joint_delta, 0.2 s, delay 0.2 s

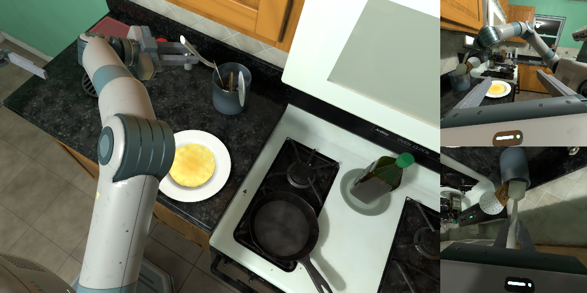R joints 129 -7 -122 75 -106 88 -56, 783 -7 332, 76 -50 -41, 62 75 24, 23. L joints 39 44 19 112 -48 90 -8, 453 300 337, 7 -100 -7, -96 -8 25, 128. Torso joints 666. Camera 296 -373 930, 41 23 -88, 51 -86 2

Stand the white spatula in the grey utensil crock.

R432494496410519467418478 L500500500500501500500500
